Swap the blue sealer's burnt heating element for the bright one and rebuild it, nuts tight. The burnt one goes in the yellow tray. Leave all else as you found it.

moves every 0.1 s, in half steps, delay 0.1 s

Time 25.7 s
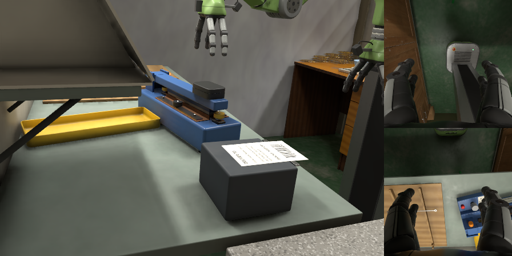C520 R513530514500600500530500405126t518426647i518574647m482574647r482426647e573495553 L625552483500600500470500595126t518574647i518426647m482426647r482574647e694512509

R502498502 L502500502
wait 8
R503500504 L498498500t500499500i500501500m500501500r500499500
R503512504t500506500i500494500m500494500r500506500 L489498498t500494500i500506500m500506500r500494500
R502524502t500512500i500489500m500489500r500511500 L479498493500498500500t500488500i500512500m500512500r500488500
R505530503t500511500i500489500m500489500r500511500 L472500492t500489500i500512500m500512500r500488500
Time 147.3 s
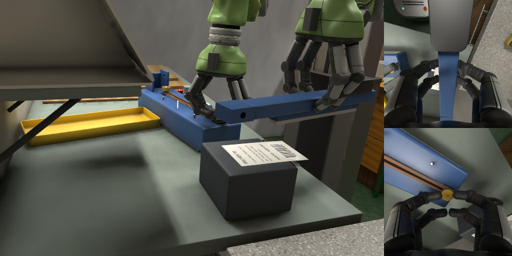C520 R514553412497600492594500465017t518483630i518516631m482509628r482491628e537492492 L550531382500600500553500415029t518522646i518478646m482477646r482522646e589491445

R517498505500380500500
R516498510500380500500i500494498m500499500r500500499
R514498512500380500500t500504498i500492496m500498499r500502499
R513498516500378500500i500491495m500497498r500503498
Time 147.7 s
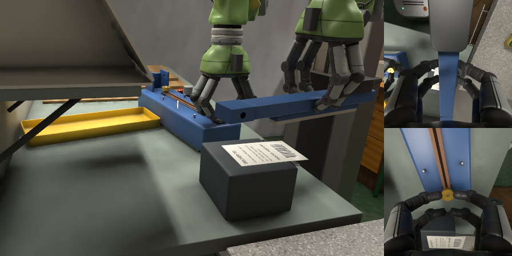C520 R518553413504600493587500548017t518483630i518516631m482510629r482488629e537492492 L550531382500600500553500415029t518522646i518478646m482477646r482522646e589491445

R511498518500378498500t500505498i500490495m500497498r500503499
R507498519500380498500i500490495r500503499
R503498520500380500500m500498499
R500498522500378500500i500491496m500499500e499494496
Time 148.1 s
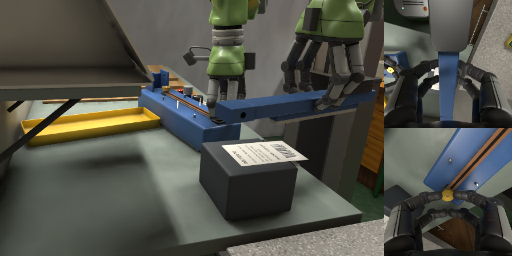C520 R520553416508600499520500598016t518484630i518516631m482507627r482492627e536491492 L550531382500600500553500415029t518522646i518478646m482477646r482522646e589491445

R495498521500378500500t501504498r500499500e499496496
R493498519500380500500t501503499i500493497m500501501r500498501e499492496
R489496518500380500500t500502499i500494498m500503501r500497501e499490496
R486498514500380500500e499490496
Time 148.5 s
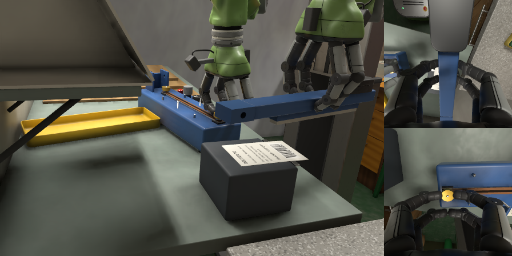C520 R519553420507600505439500579017t519483631i518516631m482507628r482491628e536490491 L550531382500600500553500415029t518522646i518478646m482477646r482522646e589491445

R486498512500378500500t500502499i500495498m500503501r500497501e499492496
R483498509500378500500i500494498m500501501r500499501e501492496
R485498507500386502500i500495498m500499500r500501500e501496496
R490498504500422502500t500501500i500498500m500499500r500501500e502496498
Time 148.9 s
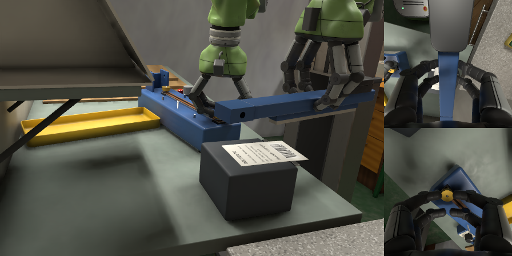C520 R515553421501600508400500504017t519482631i518516631m482510629r482489629e536490491 L550531382500600500553500415029t518522646i518478646m482477646r482522646e589491445

R497498505500470500500t499500500i500501500m500500499r500500499e499494496
R507498505500536500500t500499500i500502500m500502500r500498500
R515498504500590500500t500498500i500502500m500503500r500497500
R518498501500616500500t500497499i500503499m500503500r500497500
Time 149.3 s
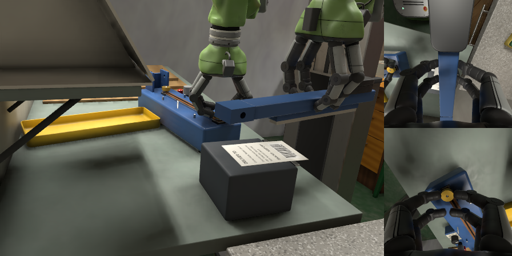C520 R515553421500600508400500500020t518481631i518517631m482510628r482488628e536490491 L550531382500600500553500415029t518522646i518478646m482477646r482522646e589491445

R516496499500620500500t500494500i500506500m500508501r500493501
R516498497500620500500t500497500i500505499m500509501r500493501
R513498494500622500500t500499500i500503500m500508502r500493502
R511498490500622500500i500500499
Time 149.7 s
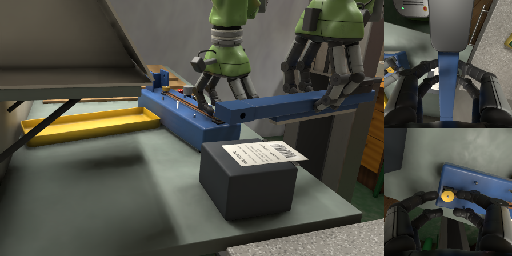C520 R519553420506600506435500576030t518477631i518523631m482518629r482482629e536490491 L550531382500600500553500415029t518522646i518478646m482477646r482522646e589491445

R506496487498622500500t500501500i500499500
R504496487498622500500t500501500
R500498488500622500500
R496498488500622500500
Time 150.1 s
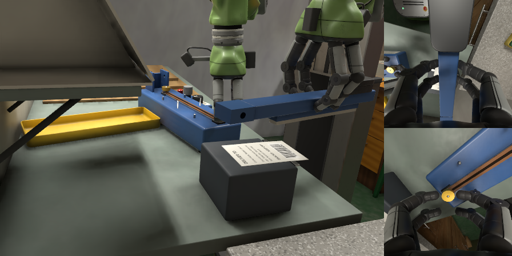C520 R520553416508600499516500599028t518478631i518522630m482521630r482479630e536491491 L550531382500600500553500415029t518522646i518478646m482477646r482522646e589491445

R492498489498622500500
R489498492498622500500
R487498494500620500500
R484498499500622500500
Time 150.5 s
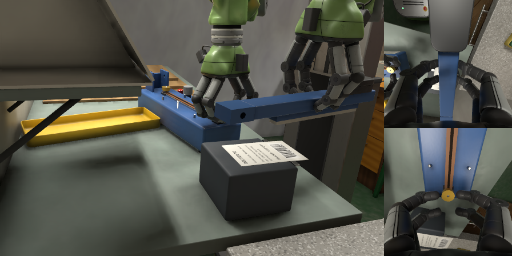C520 R518553413504600493586500551028t518478630i518522631m482521630r482479630e536492492 L550531382500600500553500415029t518522646i518478646m482477646r482522646e589491445

R484498503498622500500
R485498507498622500500 Lt501467483i499545473m499546472r499454472
R485496508500622500500 Li499545473m499546472r499454472
R486496512500622500500 Li499545473m499546472r499454472
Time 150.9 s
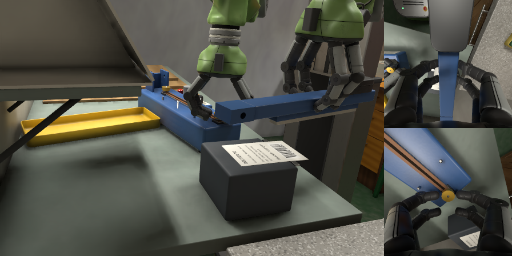C520 R514553413497600492594500467028t518478630i518522631m482521630r482479630e537493493 L550531382500600500553500415029t519522646i518477646m482477646r482522646e589491445

R486496514500622500500 Li499545473m499546472r499454472
R491500518500622500500 Li499545473m499546472r499454472
R493498519500620500500 Li499545473m499546472r499454472
R498498523500622500500 Li499545473m499546472r499454472
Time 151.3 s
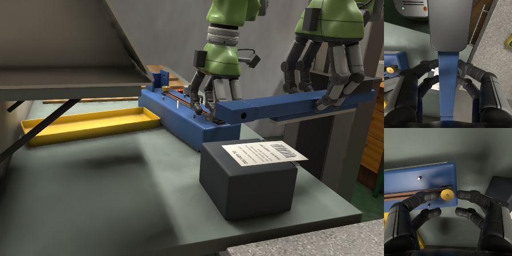C520 R511553415492600497535500406028t518478630i518522631m482521630r482479630e537492492 L550531382500600500553500415029t519522646i518477646m482477646r482522646e589491445

R502496522500622500500t500503500i500497500m500498500r500503500 Li499545473m499546472r499454471
R506498523500622500500t500505500i500495500m500495500r500505500
R507498521500612500500i500495500
R506498513500572502500t500504500i500495500m500495500r500505500
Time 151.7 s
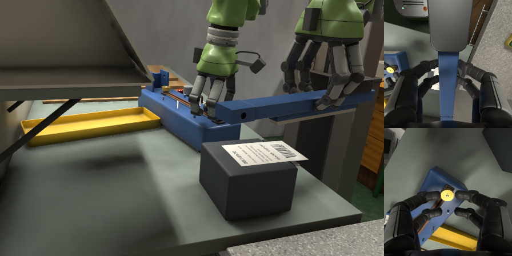C520 R512553419494600505443500418020t518482631i518518631m482518630r482483630e537491491 L550531382500600500553500415029t519522646i518477646m482477646r482522646e589491445

R503496508500528500500t500499500i500499500m500499500r500501500
R503496504500504500500t500501498i500496498m500497498r500504498
R501498504t500504496i500492495m500494496r500507496
Rt500506496i500491494m500492495r500508495
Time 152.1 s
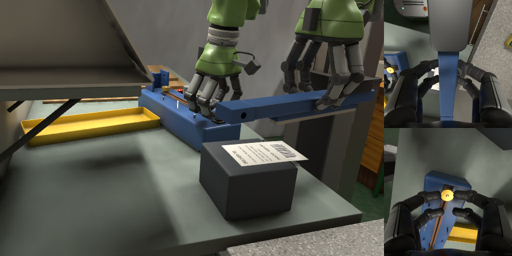C520 R512553420494600506433500426019t518482630i518516630m482515629r482486630e537491491 L550531382500600500553500415029t519522646i518477646m482477646r482522646e589491445

R501498504500492500500i500492496m500494497r500506497
R498496498500452500500t500507498i500490497m500494499r500505499
R495496493498408500500
R496496488498384500500t500508498i500490496r500503500
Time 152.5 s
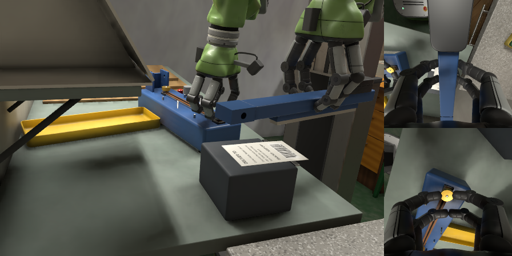C520 R511553419493600505451500413016t518483630i518515630m482507626r482493626e537491491 L550531382500600500553500415029t519522646i518477646m482477646r482522646e589491445

R498498488500380500500
R502498488500380500500t500506497i500491496m500500501r500501500
R506498489500380500500t500504498i500493497m500502501r500498501
R509498490500380500500t500503499i500494498m500503502r500497502
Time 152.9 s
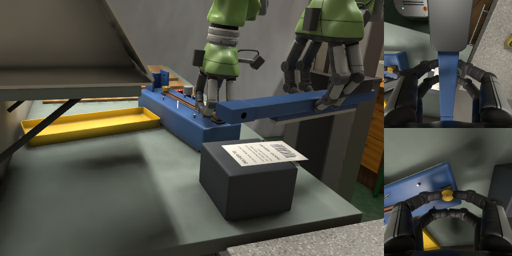C520 R511553415492600497534500406016t518484630i518516631m482507627r482493627e537492492 L550531382500600500553500415029t519522646i518477646m482477646r482522646e589491445

R513498492500380500500t500502499i500496498m500504502r500496502
R515498493500378500500
R516498497500378500500t500502499i500497498m500503501r500497501
R516498501500380500500
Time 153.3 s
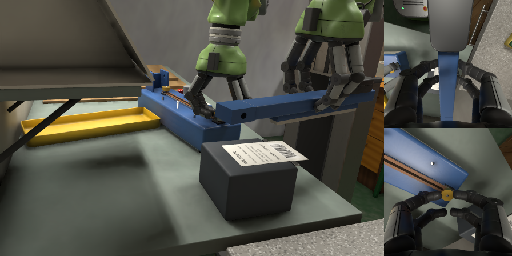C520 R514553412497600493594500465017t518483631i518516631m482511629r482490629e537492492 L550531382500600500553500415029t519522646i518477646m482477646r482522646e589491445

R517498505498380500500t500503499i500495498m500500499r500500499e498502500
R516498510498380500500t500504498i500491496m500497498r500503498e496502501
R516498512500380500500t500506497i500489495m500494497r500506497e495496497
R515498516500378500500t500506497i500488494m500494497r500506497e495492495
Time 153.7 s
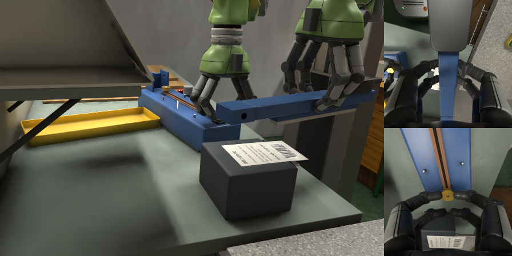C520 R518553413504600493582500558017t518484630i518516631m482509628r482491628e537492492 L550531382500600500553500415029t519522646i518477646m482477646r482522646e589491445

R511498518500378500500i500488494e497490494
R507498519500380500500i500489495m500498499r500502499e497490494
R503498520500380500500t500505498i500491496m500500501r500500501e497490494
R499498520500380500500t500504499i500492497m500501501r500499501e497490494
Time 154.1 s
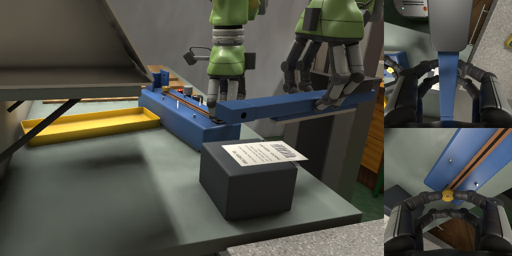C520 R520553416508600498520500598016t518484630i518516630m482507627r482494627e536491492 L550531382500600500553500415029t519522646i518477646m482477646r482522646e589491445

R495498521502378500500t500503499i500493497m500503501r500497501e497488494
R493498519502378500500t500502499i500494498m500503501r500497501
R491498518500380500500t500502499i500495498m500504502r500496502
R486498516500380500500t500501500i500496499
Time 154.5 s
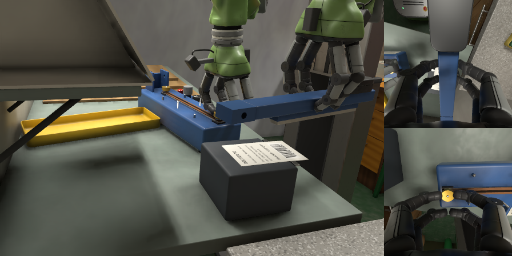C520 R519553419507600505438500579017t518483631i518516631m482510628r482491628e536490491 L550531382500600500553500415029t519522646i518477646m482477646r482522646e589491445

R486498512500378500500t500502499i500495498
R483498509500380500500t500503498i500494497m500499499r500501499
R485498507500386500500t500503499i500495498
R489498506500420502500t500501500i500498500m500499500r500501500
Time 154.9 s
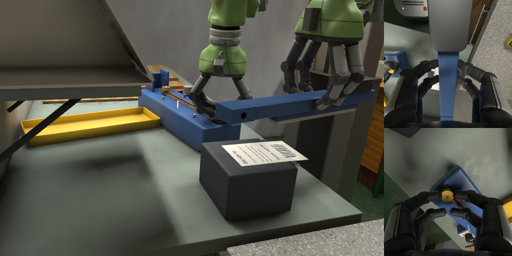C520 R515553421500600508400500495017t518483631i518516631m482511629r482490629e536489491 L550531382500600500553500415029t519522646i518477646m482477646r482522646e589491445

R497498505500468502500t500499501i500501501m500501501r500499501
R507500505500536500500t500499500i500502500m500503501r500497501
R515500504500590500500t500498500i500502500
R516498501500618500500t500497499i500503499m500504500r500496500
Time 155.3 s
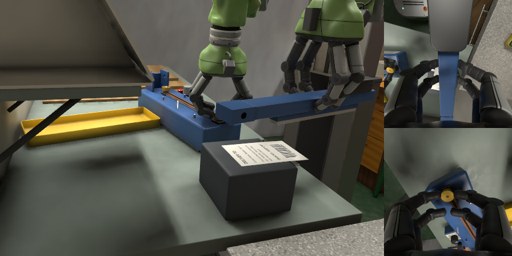C520 R515553421500600508400500500020t518481631i518517631m482512630r482488629e537489491 L550531382500600500553500415029t519522646i518477646m482477646r482522646e589491445

R518496499500622500500t500494500i500506500m500508500r500492500
R515496495500622500500t500497500r500492501
R515498492498620500500t500499500i500502500m500506501
R511496490498622500500
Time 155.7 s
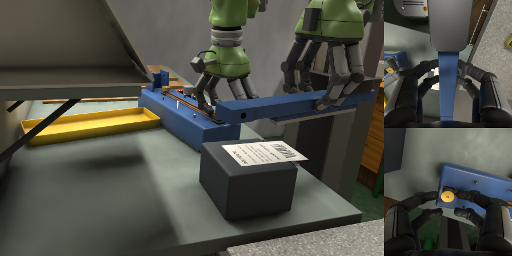C520 R519553419506600506435499576030t518477631i518523631m482519630r482481630e536489491 L550531382500600500553500415029t519522646i518477646m482477646r482522646e589491445

R507498491500622500500t500501500
R502498488500622500500r500499500
R500498486498620500500
R496498488498622500500
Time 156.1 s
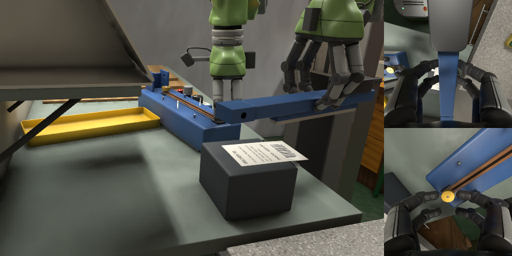C520 R520553416508600499517499599029t518478631i518522631m482521630r482479630e536491491 L550531382500600500553500415029t519522646i518477646m482477646r482522646e589491445

R492498491500622500500
R489498494500622500500
R487496494498622500500
R485498496498622500500
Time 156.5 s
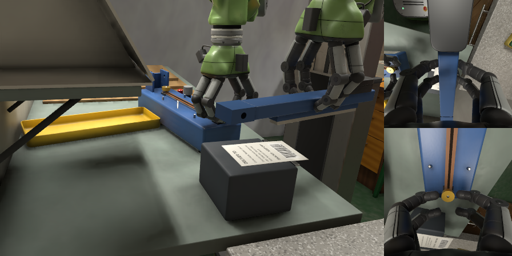C520 R518553413504600493586500550029t518478631i518522631m482521630r482479630e536492492 L550531382500600500553500415029t519522646i518477646m482477646r482522646e589491445

R484498501500620500500
R483498505500622500500
R483498509500622500500
R486498514498622500500
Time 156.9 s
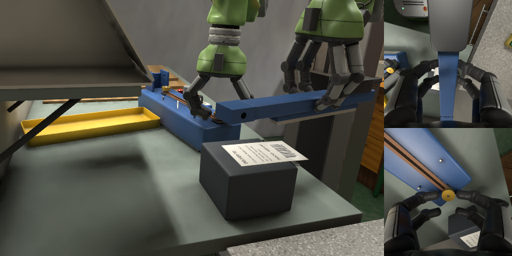C520 R514553413497600493594500466029t518478631i518522631m482521630r482479630e537493492 L550531382500600500553500415029t519522646i518477646m482477646r482522646e589491445

R488496516498622500500
R491496518500622500500
R495496519500620500500
R497498521500620500500
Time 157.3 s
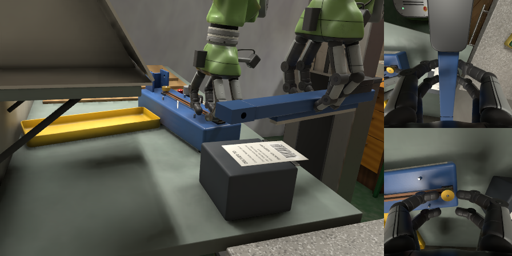C520 R511553415493600497534500406029t518478631i518522631m482521630r482479630e537493492 L550531382500600500553500415029t519522646i518477646m482477646r482522646e589491445

R502498522500620500500t500503499i500497499m500497500r500502500
R506498521500622500500t500506499i500494499m500495500r500505500
R507498521500614500500t500505500i500495500
R507498515500572500500t500504500i500495500m500495500r500505500
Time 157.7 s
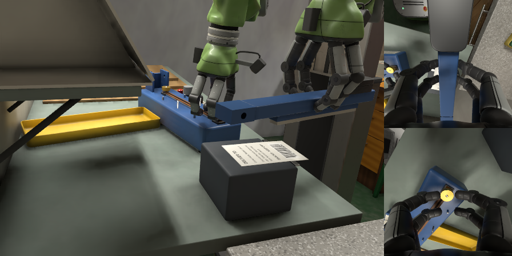C520 R512553419493600504451500413021t518481630i518519630m482518630r482481630e537492491 L550531382500600500553500415029t519522646i518477646m482477646r482522646e589491445

R503496508500528500500t500498500i500499500m500499500r500501500
Rt500501498i500496498m500497498r500503498
R501498504t500504497i500493496m500494496r500506496
R501498504500492500500t500506497i500490495m500492496r500508496
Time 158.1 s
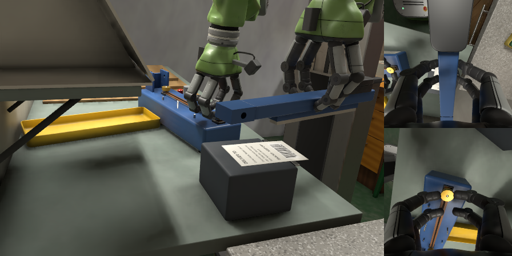C520 R512553420494600506433500426019t518482630i518517630m482515629r482485629e537492491 L550531382500600500553500415029t519522646i518477646m482477646r482522646e589491445

R498496498500452500500
R495496493500408500500t500507497i500490495m500494498r500506498
R496496488500384500500i500489495r500504499
R500496488498380500500t500508497m500496499r500504499
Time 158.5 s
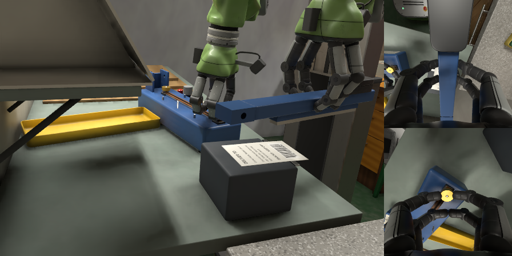C520 R511553418492600503470501405016t518483630i518515630m482507626r482493626e537492491 L550531382500600500553500415029t519522646i518477646m482477646r482522646e589491445

R502496488498378500500
R504498489500378500500
R509498490500380500500t501506497i500490496m500499500r500500501
R513498492500380500500t501504498i500492497m500501501r500498501
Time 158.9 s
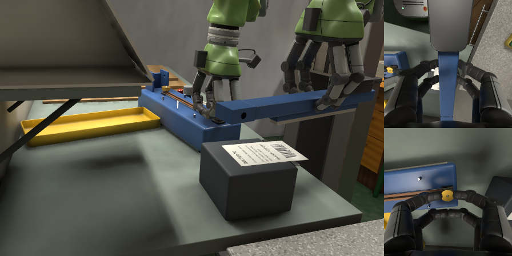C520 R512553414493600496554500416016t518484630i518516630m482506626r482493626e537492492 L550531382500600500553500415029t519522646i518477646m482477646r482522646e589491445

R513498496500380500500t500503499i500494498m500503502r500497502
R516498497500380500500t500502499i500495498m500504502r500497502
R516498501500380500500i500495498m500504502r500497502
R517498505500380498500i500496498r500497501
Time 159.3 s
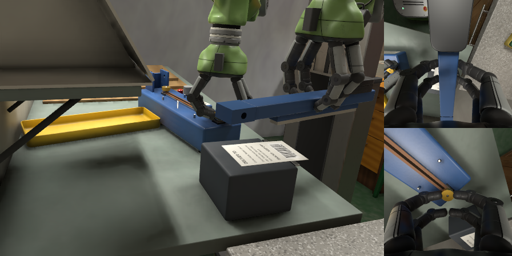C520 R515553412499600492599500486017t518483630i518516631m482509628r482490629e537492492 L550531382500600500553500415029t519522646i518477646m482477646r482522646e589491445

R516498510500380498500t500501500m500502501
R516498512500378500500t500502499i500495498r500499500
R513498516498378500500t500504499i500492497m500498499r500502499
R511498518500378500500t500505497i500489495m500495497r500505497
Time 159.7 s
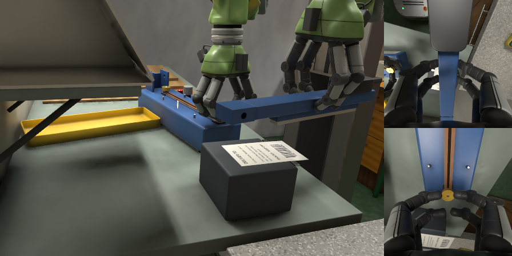C520 R519553413505600494575500566018t519483630i518517631m482511629r482488629e536491492 L550531382500600500553500415029t519522646i518477646m482477646r482522646e589491445

R507498519500380500500t500506497i500488494m500494496r500506497
R503498520500380500500i500489495m500496498
R500498522500380500500t500505498i500490496m500499500r500501500
R495498521500378500500t500504498i500491496m500500501
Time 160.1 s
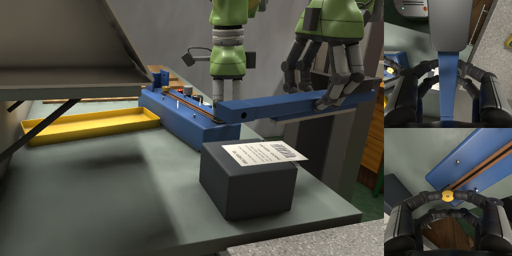C520 R520553417508600500499500600016t519484630i518516631m482507627r482493627e536489491 L550531382500600500553500415029t519522646i518477646m482477646r482522646e589491445

R493498519500378500500i500492496m500501501r500498501
R489498518500380500500t500503498i500494497m500502501r500497501
R486498516500380500500t500502500i501495498m500503502r500497502
R486498512500380500500m500504502r500497502
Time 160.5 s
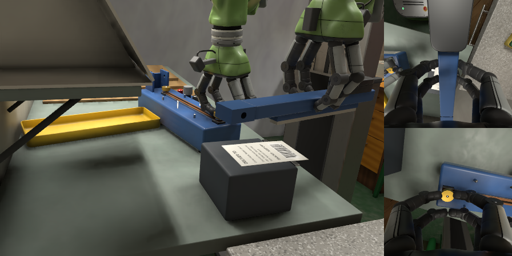C520 R518553420505600506423500564017t519483630i518516631m482508628r482491628e536487491 L550531382500600500553500415029t519522646i518477646m482477646r482522646e589491445

R483498509500378500500t500502499m500502501
R485498507500386502500t500502499i500496499r500499500
R490498504500422502500t500501500i500499500m500499500r500501500
Rt500499500i500501500r500501499
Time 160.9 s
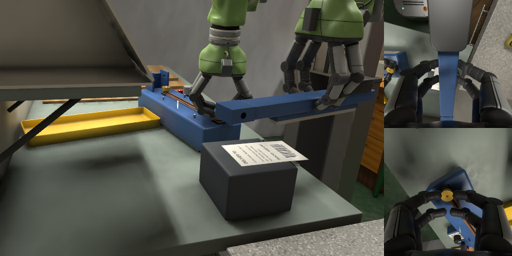C520 R515553421498600508401500483018t519482631i518516631m482511629r482489629e537484491 L550531382500600500553500415029t519522646i518477646m482477646r482522646e589491445

R507498503500534500500i500501500m500500499r500499500
R513500504500590500500t500498500i500502500m500502500r500498500
R517498503500618500500t500497500i500502500m500503500r500497500
R518498499500622500500t500495499i500506499m500508500r500492500
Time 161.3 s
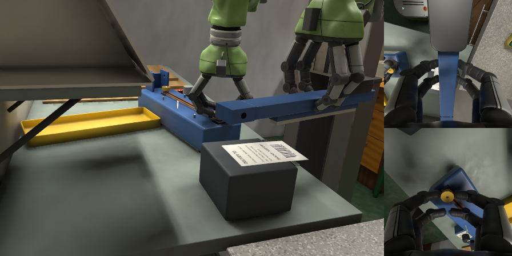C520 R517553421502600508405500531022t519480631i518518631m482511629r482488629e536485491 L550531382500600500553500415029t519522646i518477646m482477646r482522646e589491445

R515496495500622500500m500509501r500492501
R513496492500622500500t500499499i500503499m500508501r500493501
R511498490498622500500t500501500r500496501
R508498489498620500500i500499500
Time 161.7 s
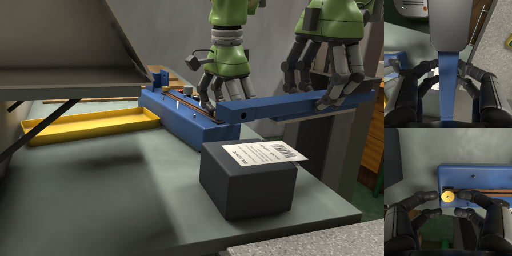C520 R519553419507600504453499589030t519477630i518523630m482520630r482480630e536487491 L550531382500600500553500415029t519522646i518477646m482477646r482522646e589491445

R502498489500620500500
R498498488500622500500t500501500
R496498488500622500500
R494498489498622500500
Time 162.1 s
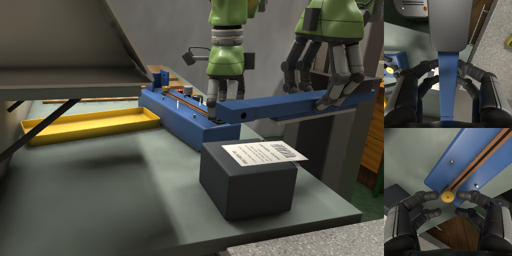C520 R519553415507600498537499593028t519478630i518522630m482521630r482479630e536490491 L550531382500600500553500415029t519522646i518477646m482477646r482522646e589491445

R489496492498622500500
R487498494500622500500
R483496497500622500500
R484498501498622500500
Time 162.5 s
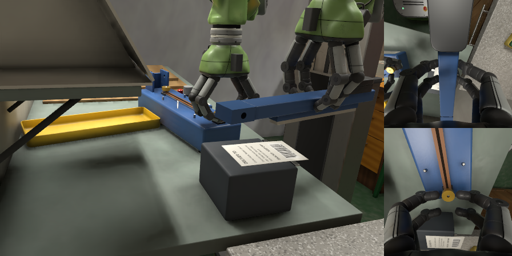C520 R516553412502600492598500520027t519478630i518522630m482521630r482479630e536491492 L550531382500600500553500415029t519522646i518477646m482477646r482522646e589491445

R485498507498622500500
R485498510500622500500
R486498512500622500500
R488498516500622500500
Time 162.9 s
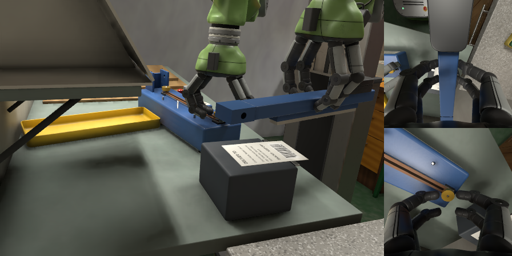C520 R513553413496600493585500447027t519478630i518522630m482521630r482479630e537493492 L550531382500600500553500415029t519522646i518477646m482477646r482522646e589491445

R491498518500620500500
R493498519500620500500
R498498523500622500500
R502496522500622500500t500503500i500498500m500498500r500502500
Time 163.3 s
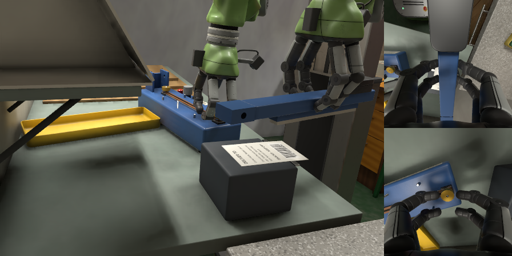C520 R511553416492600499514500401027t519478630i518522630m482521630r482479630e537492492 L550531382500600500553500415029t519522646i518477646m482477646r482522646e589491445

R506498521500622500500t500505500i500495500m500496500r500504500
R507498519500614500500
R507498515500572500500t500503500i500495500m500496500r500504500
R503496508500528502500t500498500i500496500m500496500r500504500
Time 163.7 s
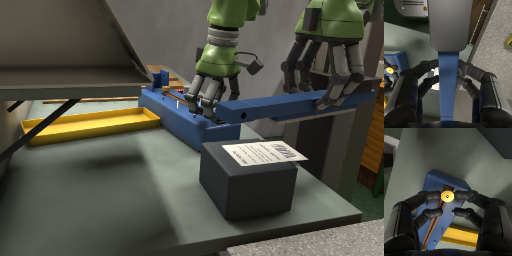C520 R512553420494600505437500423020t519482631i518518630m482518630r482482630e537492491 L550531382500600500553500415029t519522646i518477646m482477646r482522646e589491445

Rt500500499i500497499m500498499r500502499
Rt500503497i500494496m500495497r500505497
R501498504500490498500t500507497i500491495m500493496r500508496
R498496498500452498500
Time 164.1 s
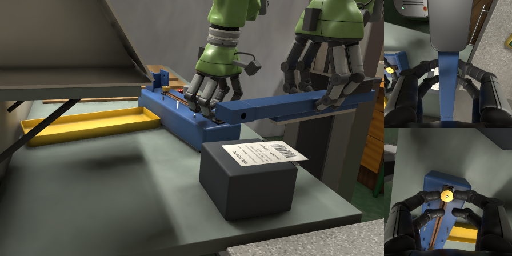C520 R512553420493600506433500426018t519482630i518516630m482513628r482487628e537491491 L550531382500600500553500415029t519522646i518477646m482477646r482522646e589491445

R495496493500408500500t500507498i500490496m500494498r500506498
R496496488498384500500t500508497i500489496m500496499r500504499
R500496488498380500500m500497500
R502496488500380500500i500489495
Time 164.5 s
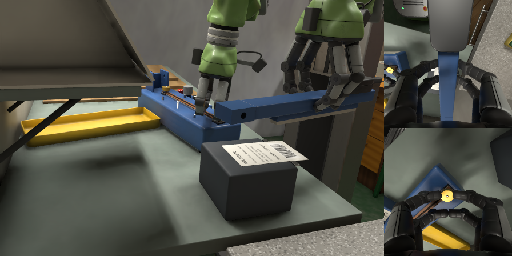C520 R511553417492600501492500400016t519483630i518515630m482507626r482493626e537491491 L550531382500600500553500415029t519522646i518477646m482477646r482522646e589491445

R506498487500380500500
R508498489500380500500t500505498i500491496m500501501r500499501 Lt499467483i501545474m501546472r501454472
R513498492498380500500t500504498i500493497m500503502r500497502 Li501545474m501546472r501454472
R515498495498378500500t500503499i500495498m500504502r500496502 Li501545474m501546472r501454472
